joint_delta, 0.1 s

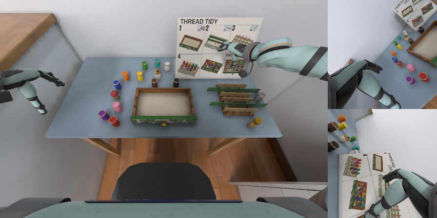R joints 78 81 -78 104 48 -29 44, 616 -289 186, 50 -10 -86, 74 57 36, 81, tips 13 -10 103, 18 89 104, 3 90 105. L joints -25 95 54 143 109 -89 80, 339 321 258, 0 0 -100, -100 0 0, 81, tips 13 10 103, 18 -89 104, 3 -89 105. Torso joints 242. Base. Head 0 52. Camera 132 0 531, 51 0 -86, 0 -100 0

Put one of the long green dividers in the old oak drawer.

R482530497492631400604500t500500500i500500500m500500500 B500500500
